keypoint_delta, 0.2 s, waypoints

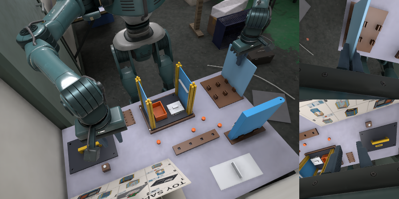R -153 465 196, 0 100 0, -95 0 -30, 32. L 348 586 595, 3 100 1, -93 3 -36, 3. Base. Camera 768, -8 81 58, 100 10 0

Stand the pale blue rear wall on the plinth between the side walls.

R500500500 L497470497505500502497500498
